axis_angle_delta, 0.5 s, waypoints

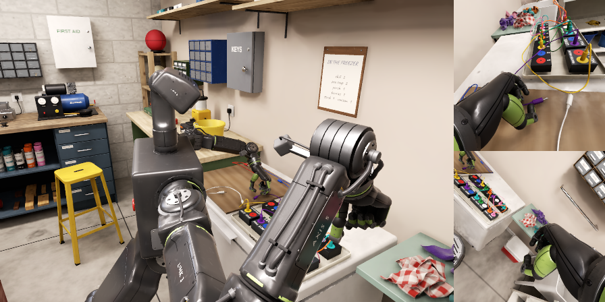R 302 -401 368, 0 0 -100, 87 49 0, 12, tips 18 28 107, 17 66 108, 6 44 74, -10 40 66, -21 39 60. L 443 366 27, -33 -27 -90, -65 76 1, 11, tips 17 -28 106, 17 -66 108, 6 -43 74, -10 -41 66, -22 -40 59. Base. Camera -14 -766 686, 25 91 -34, 97 -26 0

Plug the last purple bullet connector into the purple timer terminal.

right position: -0.1 0.0 0.1; thumb: 0.0 -0.1 0.0; index: 0.1 -0.1 0.0; middle: 0.0 0.0 0.0; ring: 0.0 0.0 -0.1; little: 0.0 0.0 0.0
left position: -0.8 -0.8 -2.2; rotation: 0.00 0.02 -1.00 4.4; gripper: 1.2; thumb: 0.0 0.0 0.2; index: 0.1 0.0 0.1; middle: 0.0 0.0 -0.1; ring: 0.0 0.0 0.0; little: 0.0 0.0 0.0
base: 0.0 0.0 0.0
